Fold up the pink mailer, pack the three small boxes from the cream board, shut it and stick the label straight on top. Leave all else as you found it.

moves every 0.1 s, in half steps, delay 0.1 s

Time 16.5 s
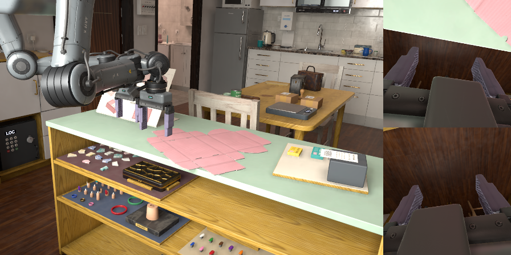C518 R475592517500600500583500444094e433542444 L442602583500600500582500443094e355548559

hold
R500494500 L500494500
R500482500e500482500 L500480500e500482500
R500464500e499464502 L500464500e500464500
R500452500e501456498 L502454501e500456500
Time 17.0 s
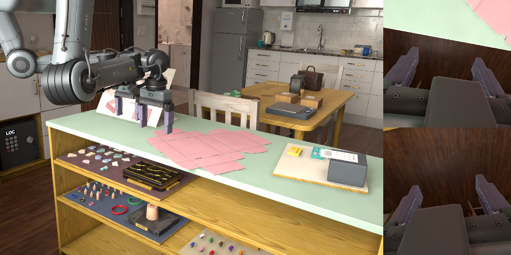C518 R475588517500600500582500443094e434538444 L442597583500600500582500443094e355544559

R500450500e508456496 L500452500e500458500
R500456500e504458498 L501454498e500458500
R500460500e499460502 L500460500e500458500
R500468500e492462504 L499468502e500460500
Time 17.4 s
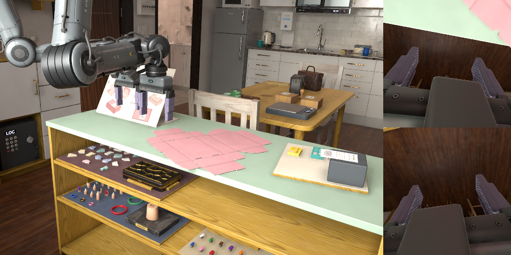C518 R475578517500600500582500443094e435528444 L442587583500600500582500443094e355535559

R500482500e488472506 L500482500e500470500
Re495490504
hold
hold
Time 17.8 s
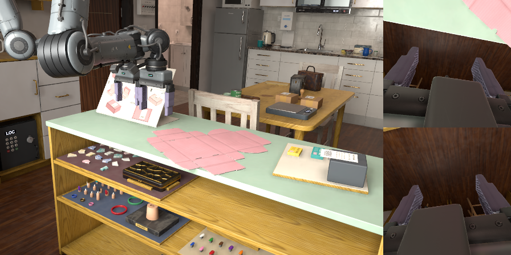C518 R475576517500600500582500443094e433525444 L442585583500600500582500443094e355531559

hold
hold
L500500503
L500498510504500498500
L502496521509498494500
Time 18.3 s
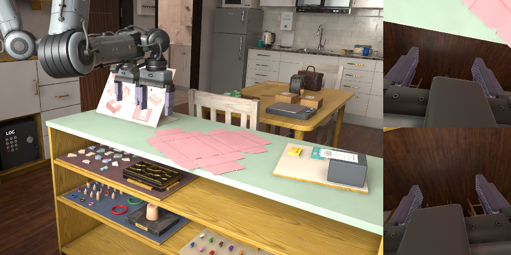C518 R475576517500600500582500443094e434525444 L442585584500600501582500443094e355531560

L503492537511498491500
L504488550517496487500
L507484559519496484500
L505480565521498481500
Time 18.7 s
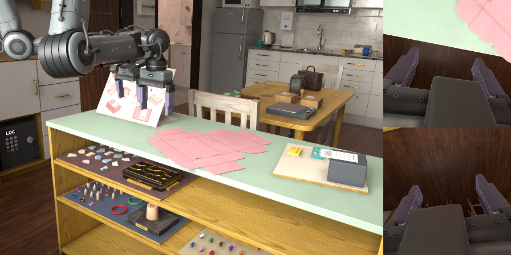C518 R475576517500600500582500443094e433525444 L443583594509599513584499446094e350531566

L507472569524498478500e459494557
L506466571524500473500e454490568
L505458568523502472500e448486569
L503454561519506470500e444482568
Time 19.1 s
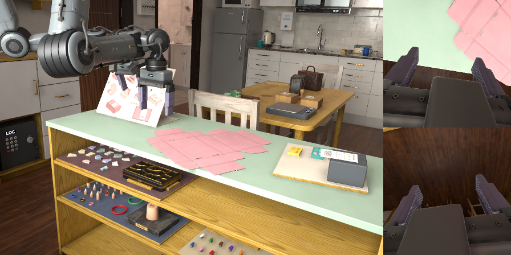C518 R475576517500600500582500443094e433525444 L445575610528591530583493445094e340529580

L500450552516508467500e439474572
L492450541512512469500e435466574
L484452526507514473500e433460572
L475456511500516476500e430452570
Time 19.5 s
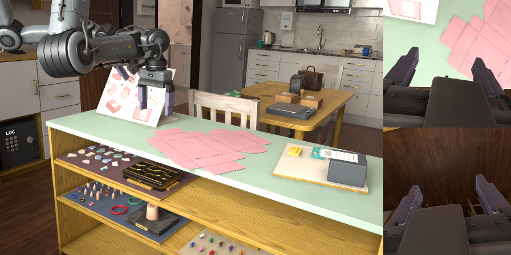C518 R475576517500600500582500443094e433525444 L443564619550579536575481437094e326522596

L464460501495518479500e428444566
L453468490492520484500e427436561
L439476478485520489500e426430555
L426482469481518496500e427428546
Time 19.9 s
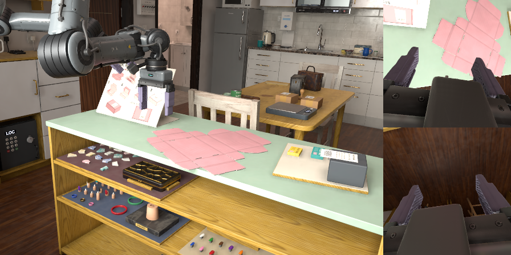C518 R475576517500600500582500443094e433525444 L433557617564574523563468429094e310508610

L417486465476516502500e431426537
L409490462473512507500e435424529
L402492459472510512500e436422523
L397494458472506515500e441426514
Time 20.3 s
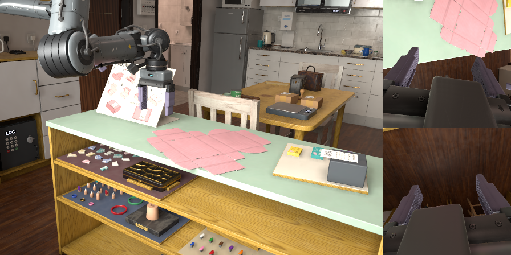C518 R475576517500600500582500443094e433525444 L413554608562579502558457431094e295492616

L399494459473504517500e445430507
L400492460473502520500e452434502
L406490462473498520500e458440497
L415490464476496520500e463450493
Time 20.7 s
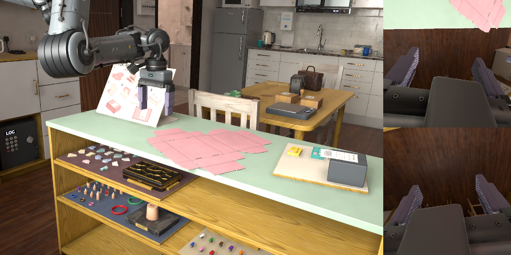C518 R475575517500600500582500443094e433525444 L391552599550585485564452440094e283477617

L426490469480496518500e469456492
L438492473484498516500e476464492
L451492479486498512500e485472494
L466494483490498510500
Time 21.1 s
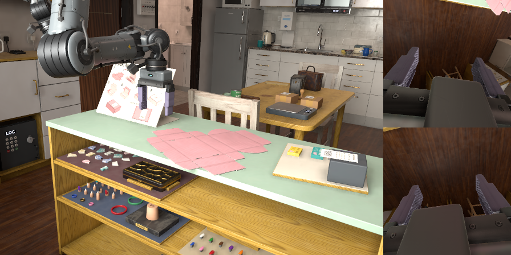C518 R475576517500600500582500443094e433525444 L377550593541588475571452448094e277468615

L480496490494498505500
L492498497
hold
hold
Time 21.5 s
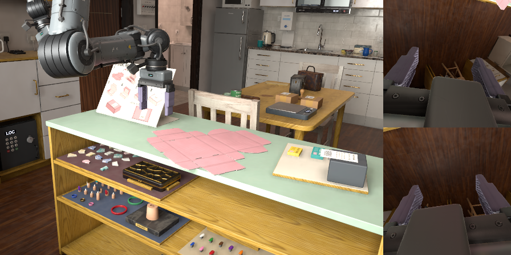C518 R475575517500600500582500443094e434525444 L374549592539588473573453450094e276467614

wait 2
R500500503
R505496511501500498500
R510492524502498494500
R515486538505496489500
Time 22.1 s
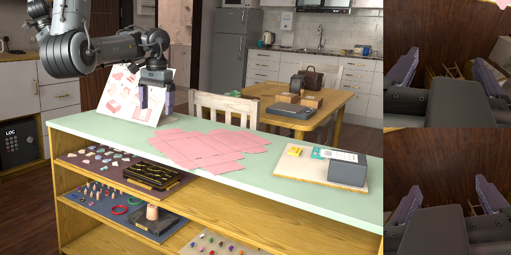C518 R476575520502600500583499444094e436525445 L374550592539588473573453450094e276467614

R520478551508496486500e527506514
R521472567512496484500
R523464581514494481500
R523456591516492477500e561502529
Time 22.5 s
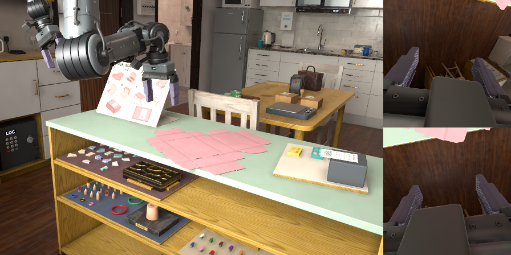C518 R481569534514599508584492447094e445527449 L374550592539588473573453450094e276467614

R521448597520492475500e562500530
R514442604523492475500e567496534
R509436607528492475500e573490535
R502430607532490476500e576484535
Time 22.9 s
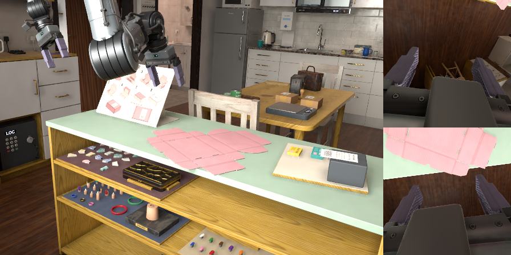C518 R484556556532591526585484449094e462525457 L374549592539588473573453450094e276467614

R490430603534488477500e577478533
R480432596536486481500e577472531
R471434588538482485500e575464527
R461442578537480490500e572458523
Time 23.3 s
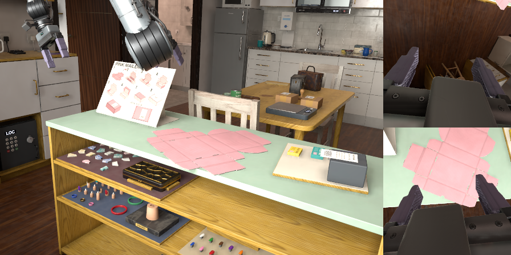C518 R481541577541575551587483454094e481518464 L374549592539588473573453450094e276467614

R454454563534478497500e569452520
R448466549529476504500e562446513
R443480531525474510500e559442508
R441494514519474518500e556438501
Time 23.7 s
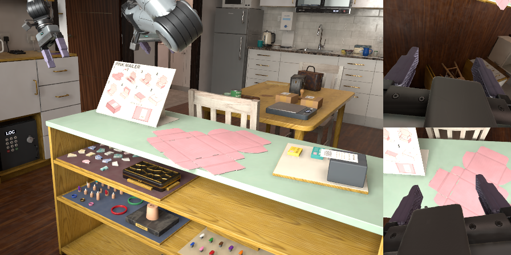C518 R471533588530562572594493466094e496505468 L374549592539588473573453450094e276467614

R444506496511476525500e551436497
R448518480502476531500e545432493
R453528463493478534500e540434489
R457532450484482536500e533438489
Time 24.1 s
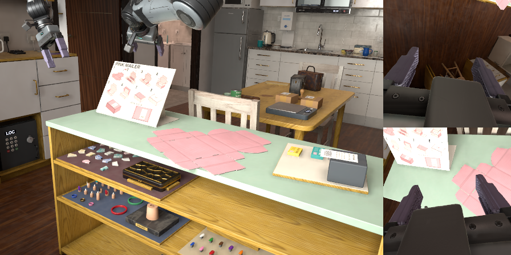C518 R460537585505563577597515482094e506491467 L374549592539588473573453450094e276467614

R464534437478488538500e528442488
R472536426470492538500e523444485
R480534419467496535500e517448483
R485530415464500533500e514452483
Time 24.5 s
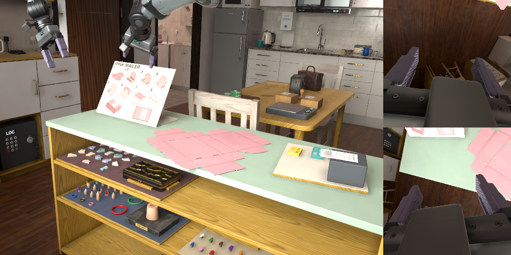C518 R454544569482575563591537482094e511479463 L374549592539588473573453450094e276467614

R489526413462502529500e512460484
R494520417461506526500e508466486
R497514422464508523500e505468486
R500510431466508520500
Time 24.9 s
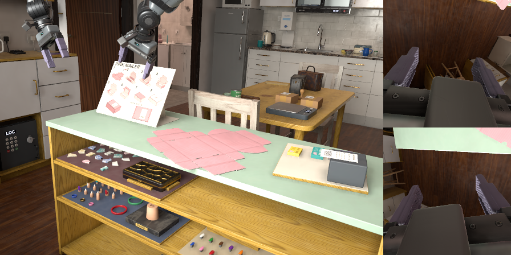C518 R452548551468585542581548466094e513471460 L374549592539588473573453450094e276467614

R500508438471508516500
R501504451476508512500
R500502463481506509500
R501500478488504503500
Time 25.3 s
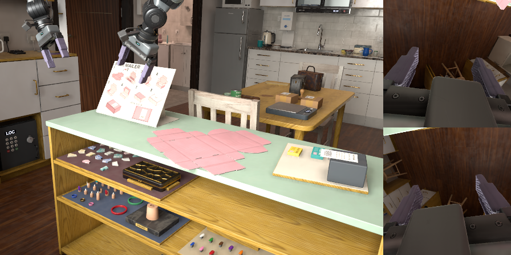C518 R453550540462588528574548452094e513468457 L374550592539588473573453450094e276467614

R500500490494502501500
R500500497
hold
hold
B502499499
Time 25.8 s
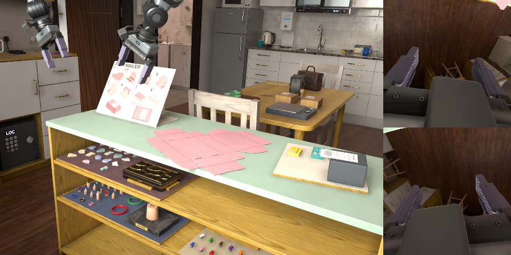C518 R453550538461588527573547451094e513468457 L374549592539588473573453450094e276467614

B508497494
B517493486
B527488478
B536484472
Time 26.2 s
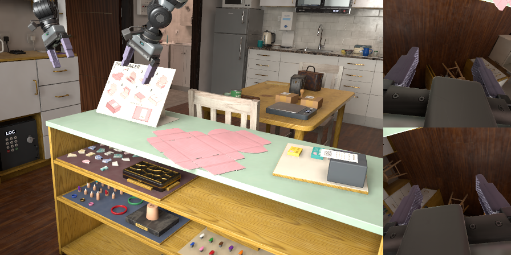C518 R460550539462588528571547448094e517468456 L383550596538588472571453448094e286467622

B543481466
B549479461
B554476457
B558474454
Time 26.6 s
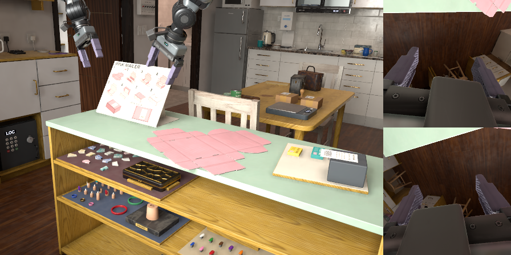C518 R483550541466588532565547440094e529468451 L413549606534588468564453440094e320467643

B560472452
B560472451
B559473452
B557474454
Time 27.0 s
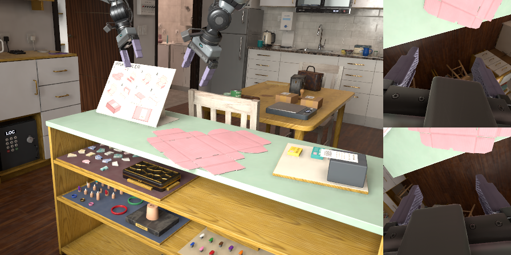C518 R512550540471588537555547431094e545468443 L453549614529588463554453431094e366467665

B553476458
B548479462
B541482467
B533485473
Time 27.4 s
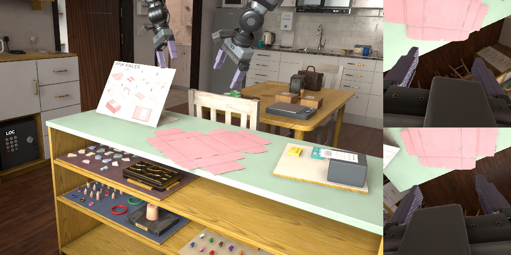C518 R535549535476588540546547425094e556468436 L486549616525588460546453425094e405467677

B525489480
B516493487
B507498494
hold
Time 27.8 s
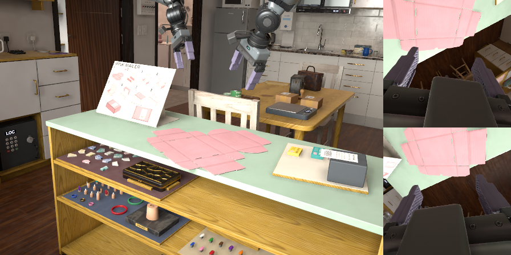C518 R544549532478588541543547423094e560468433 L498549616523588458542453423094e420467680

hold
hold
hold
hold
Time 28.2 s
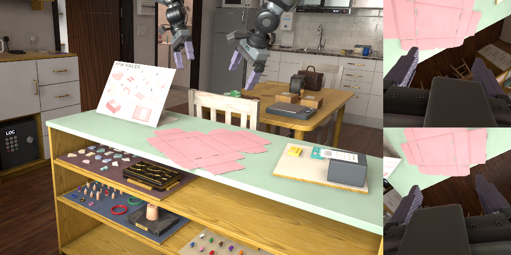C518 R543550533478588541543547423094e559468433 L497549616523588459542453423094e419467680

hold
R500508500e500508500 L500508500e500508500
R500520500e500520500 L500520500e500520500
R500524500e500524500 L500524500e500524500
R500514500e500516500 L500514500e500516500
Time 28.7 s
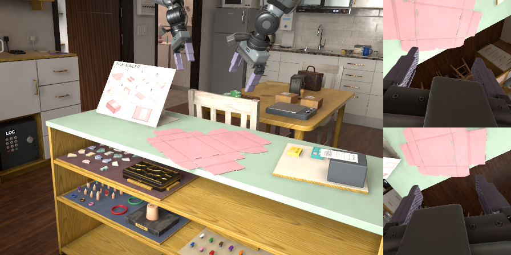C518 R543553533478588541543547423094e560471433 L497553616523588459542453423094e420470680

hold
hold
hold
hold
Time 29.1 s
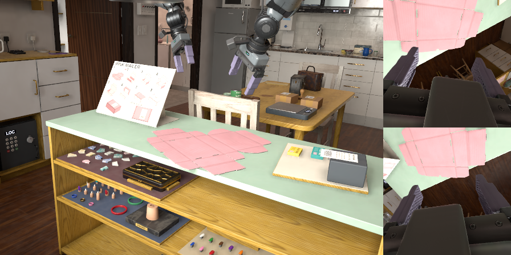C518 R543553533478588541543547423094e560472433 L497553616523588459542453423094e420471680

R470528509498500500460 L506540515507500505460
R442554521494500497460 L509580530515500508460
R431560528494500497460 L511594534519498509460
R431560528494500497500 L511594534520498511500
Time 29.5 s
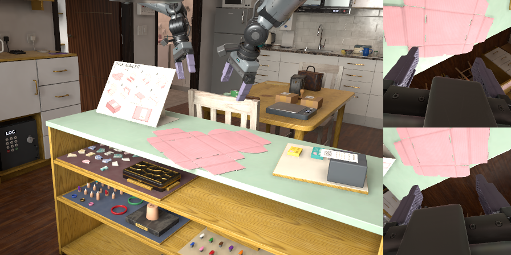C518 R533563537479590538544544422094e562481439 L499567621518592467545462419088e425479679

R433562524492500497500 L513594534519498511460
R433560524493500495460 L513592534519500509460
R431560526495500495460 L511592536521500509460
R431562524494498497460 L511592534520498511460e547544483
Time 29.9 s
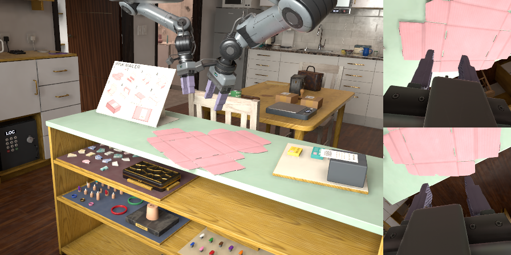C518 R518576542482592534545539420044e561497450 L502588629511597480548478415030e434491676

R433560524494498497460 L513592534519498511470
R435560526494500497470e478560551 L515592535519498509500
R433560524494500497500e474558553 L509594532519498509500
R433560524495500495500e466558551 L508594528519500509500
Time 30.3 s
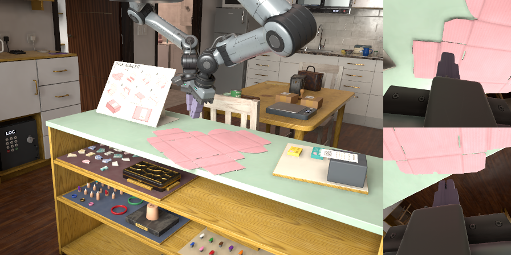C518 R503590548483594529547534418000e555511461 L504609636503600494550493414000e445501670

R431560524494500497500e462554551 L507594519511500506500
R431560526494500497500 L503590509506500503500
R433560526494500497500 L501556504
R433560524494500497500 L500518500
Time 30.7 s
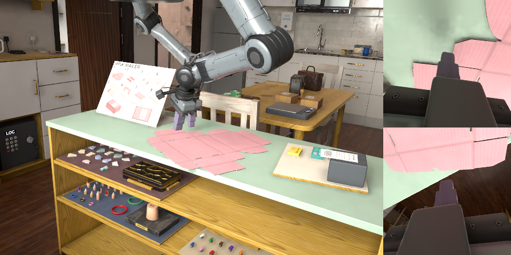C518 R488604553486596525548529417000e546523473 L505627638499600500550500413000e452510663

R437564525494498497500e458536558
R444570522494498497500e462530561
R465578515496500497500e468522550
R483582505e476516537
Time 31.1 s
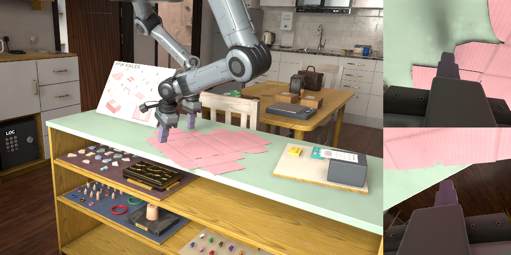C518 R477620558488597521549524416000e537530485 L505627639500600500550500413000e452509663

R494562499 L502510498
R500534500 L500520500
R502518498 L500518498
R500512500 L500512500
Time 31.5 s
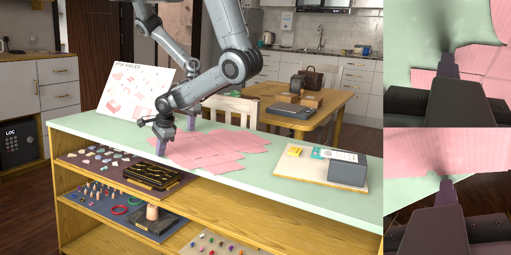C518 R476629558488597521549524416000e535531488 L505630639500600500550500413000e453511662

R500508500 L500508500
R500508502 L498510498
R507508505 L494510489
R515508508 L491510478
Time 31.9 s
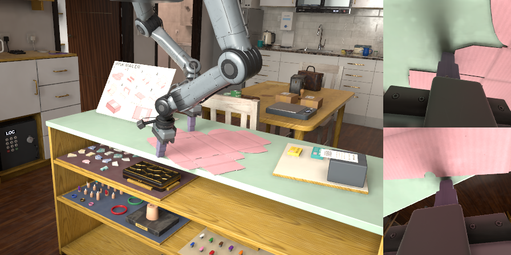C518 R476630558487597520549524416000e534531488 L505630639500600501550501413000e452511661

R524508502 L498510471
R533508495 L508510465
R539508486 L518510460
R544510477e522488491 L528510454
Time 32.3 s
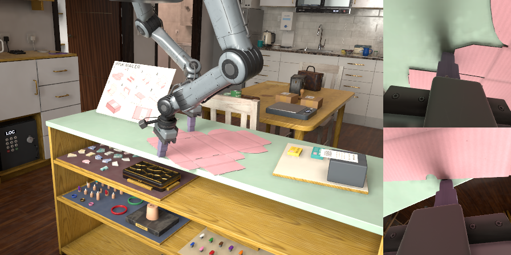C518 R478630558486597521549525416000e536531486 L506630637499600502550503414000e454513660

R545510471 L534510451
R546510467 L537510455
R546510465 L539510456
R544508462 L543510456e527508484
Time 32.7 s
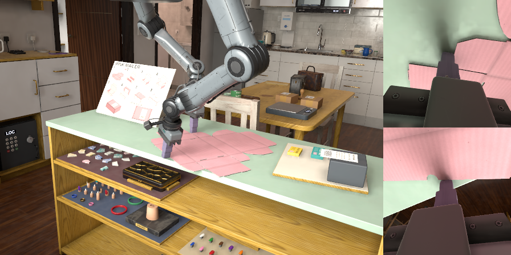C518 R483630555486596522549527417000e540528483 L509630633498600502550503414000e458514657

R532504467 L537506469
R518494475 L528494486
R507468483 L515470496
R498446498e517488484 L504450503
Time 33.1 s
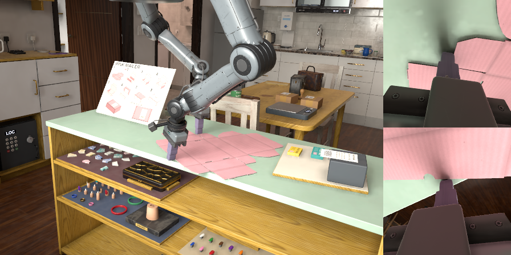C518 R487627550487597521549524416000e542527479 L515628629500600500550500413000e460514657

R497462504 L497462508
R500488502 L499486504
hold
hold
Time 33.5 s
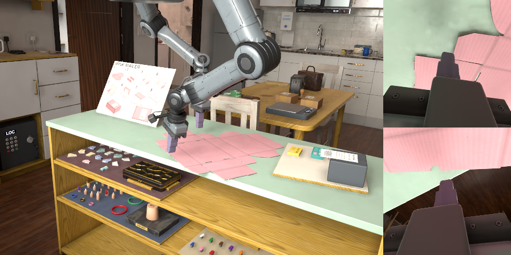C518 R486622550488597521549524416000e544526479 L515623630500600500550500413000e459512660

hold
R500500500
R514502504501502492540 L517494507
R538502514505504479540 L552480518500502500500
R555502523507504471540 L579470529
